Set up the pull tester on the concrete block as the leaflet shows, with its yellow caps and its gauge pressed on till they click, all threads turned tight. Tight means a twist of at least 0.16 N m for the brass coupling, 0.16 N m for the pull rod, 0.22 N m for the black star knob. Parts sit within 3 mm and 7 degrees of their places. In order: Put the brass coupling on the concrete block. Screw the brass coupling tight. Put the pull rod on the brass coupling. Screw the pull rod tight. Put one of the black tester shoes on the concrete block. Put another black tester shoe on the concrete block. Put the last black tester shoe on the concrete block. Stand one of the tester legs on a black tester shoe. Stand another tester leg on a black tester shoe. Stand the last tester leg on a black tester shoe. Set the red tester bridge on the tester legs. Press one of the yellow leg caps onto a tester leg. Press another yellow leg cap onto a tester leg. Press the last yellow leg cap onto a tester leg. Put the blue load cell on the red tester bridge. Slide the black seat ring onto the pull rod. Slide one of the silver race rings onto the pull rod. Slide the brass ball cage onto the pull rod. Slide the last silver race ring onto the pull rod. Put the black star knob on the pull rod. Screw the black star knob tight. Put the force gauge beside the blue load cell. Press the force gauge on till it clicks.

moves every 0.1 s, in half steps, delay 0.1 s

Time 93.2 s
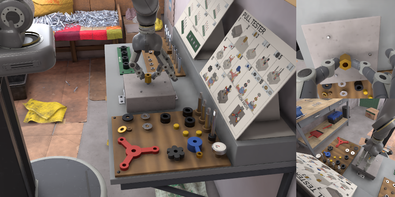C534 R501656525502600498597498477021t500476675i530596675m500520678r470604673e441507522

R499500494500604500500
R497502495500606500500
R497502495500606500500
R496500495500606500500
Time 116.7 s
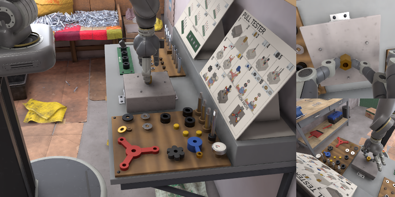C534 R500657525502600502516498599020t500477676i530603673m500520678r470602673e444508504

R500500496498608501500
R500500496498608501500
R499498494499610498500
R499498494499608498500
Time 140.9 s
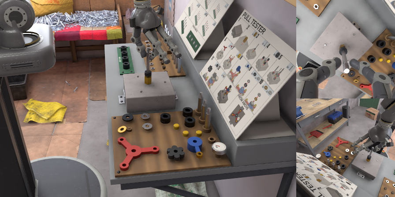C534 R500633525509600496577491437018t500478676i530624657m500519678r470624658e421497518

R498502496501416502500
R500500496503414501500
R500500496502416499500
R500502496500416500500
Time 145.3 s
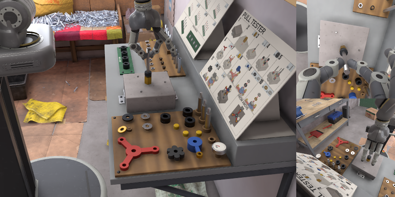C534 R500633525508600504599491507006t500485676i530595677m500514678r470595676e422497513

R499502494500584500500
R498500492499584498500
R498500492498586501500
R497502493498586501500
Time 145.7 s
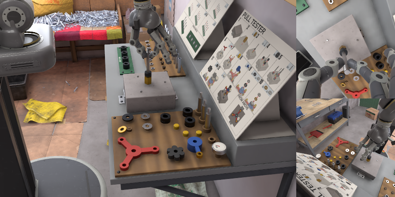C534 R501633525510600499587491451006t500484676i530595677m500513678r470595676e421497516

R497502493498586501500
R497500493500588500500
R497502493500592500500
R495502494498596501500
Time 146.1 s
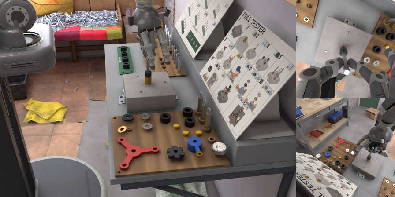C534 R501633525506600494536492407006t500484676i530595677m500513678r470595676e422498521

R496502495498600501500
R496502495498604501500
R496502495500606500500
R496502495501606502500
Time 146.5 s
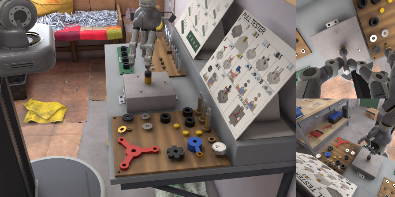C534 R501633525500600491459491409006t500484676i530595677m500513678r470595676e425500527

R496502495501606502500
R496502495498606501500
R496502497498602501500
R496502497501584502500
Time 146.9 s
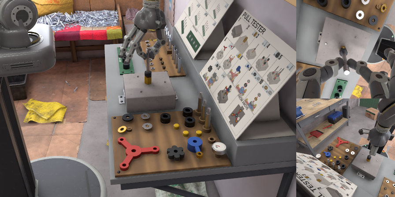C534 R501633525492600495403491478005t500484676i530595677m500513678r470595676e428503534

R496502497501562502500
R496500497500534500500
hold
hold
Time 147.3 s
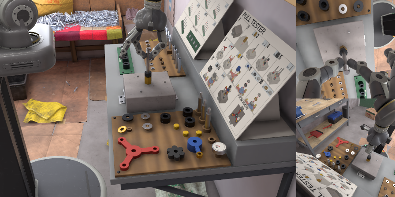C534 R501633524491600497401491508005t500484676i530595677m500513678r470595676e429504536

Rt500509496m500488495
R497502499500492500500t500503499m500496499
R497502499500472500500t500499500m500501500
R497500499500448500500t500498500m500502500
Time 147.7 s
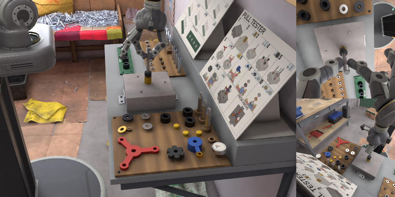C534 R501633525491600497400491503007t500484676i530595677m500514678r470595676e429504536

R497502499500422500500t500497500m500503500
R497502499500400500500t500496500m500504500
R496502497500392500500t500495499i500515492m500504500r500514492
R496500497500394500500i500520488r500519489
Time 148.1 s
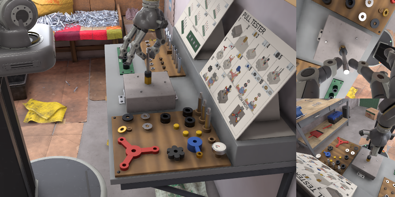C534 R501633525495600492419491442014t500480676i530595676m500517678r470595676e427503533

R496500497500394500500t500498500i500521487m500502500r500520488
R499500498500394500500i500516489r500517488
R498502496501398502500t500501500i500512491m500501500r500512491
R498502496501400502500t500501500i500507494r500508493
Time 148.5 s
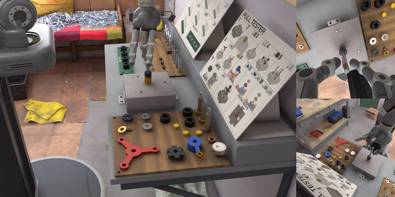C534 R500633525502600490488491401019t500477676i530619662m500519678r470618662e424500527

R496500497502402499500
R498500496502406499500i500502498r500502498
R497502495500410500500i500504496
R500502496500414500500
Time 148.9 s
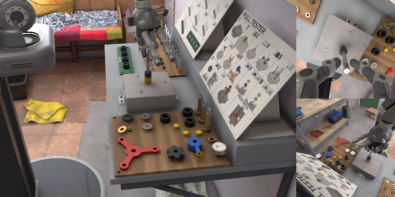C534 R500633525508600494559491420019t500478676i530621660m500520678r470624657e422498521

R498500496500416500500
R498500496502416499500
R498500496503416501500
R498502496501416502500
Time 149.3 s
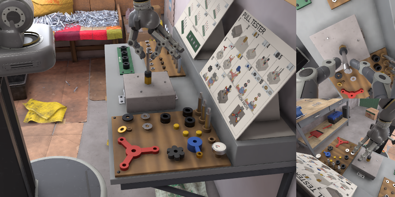C534 R500633525510600501596491474019t500478676i530622660m500520678r470624657e421497516

R500502496500416500500
R500502496500416500500
R500500496500416500500
R498500496500416500500
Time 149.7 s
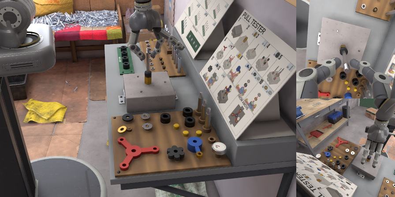C534 R500633525507600506592491539019t500478676i530622660m500520678r470624657e423497512

R498502496501414502500
R501502497501410502500
R501502497502408499500
R499502498502406499500
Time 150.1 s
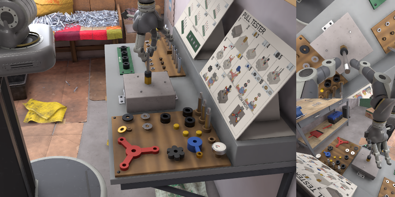C534 R501634525501600509538491592019t500478676i530622660m500520678r470624657e427499507

R498500496500402500500
R501502497500398500500
R501502497500396500500
R499502498500396500500
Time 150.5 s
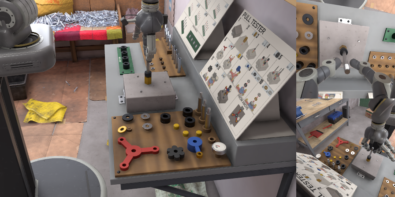C534 R501633525495600507470491595019t500478676i530622660m500520678r470624657e430500504

R499500498500396500500
R499500498500394500500
R499502498500400500500
R499502498500418500500
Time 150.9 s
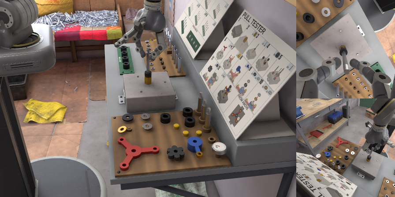C534 R501633525491600501410491543019t500478676i530622660m500520678r470624657e433501502

R497502499500440500500t500505500i500503497m500495500
R497500499500470500500
R499500498t500505500m500495500
R498502496500502500500t500505500m500495500
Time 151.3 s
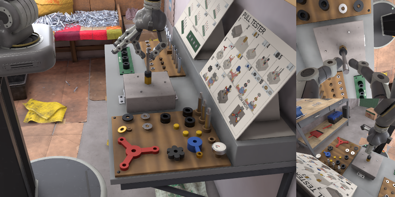C534 R500633525491600498401491507012t500481676i530621660m500516678r470624657e433502501

R498502496t500506500m500495500
Rt500501500m500499500
Rt500505498i500502498m500493497r500498502
R496502497500506500500t500509496i500499501m500486494r500494505
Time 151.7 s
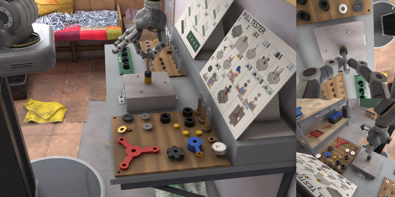C534 R501633525491600497401491508008t500483677i530621660m500515679r470624657e434502501

R496502497500528500500t500512494i500495504m500482491r500493506
R498502496500554500500i500493506m500483492r500492506
R498500496500580500500t500513495i500492506m500483493r500492506
R498500496500600500500t500512495i500493505m500483493r500492506
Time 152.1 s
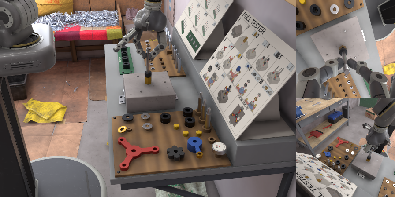C534 R501634525490600500408491537005t500484676i530616665m500513678r470617663e433502501

R498500496500606500500i500495503r500492505
R497500495502606499500i500498501r500492505
R497500495502604499500r500492505
R498500496500600500500r500492505
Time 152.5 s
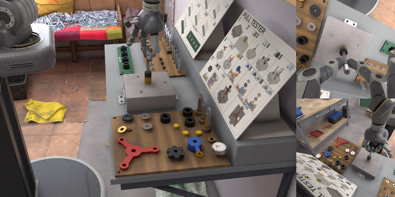C534 R500634525494600507464491593006t500484676i530604673m500513678r470607670e431501503

R498500496500598500500m500482492r500492505
R497500495500596500500r500492504
R498500496500594500500
R498500496500594500500
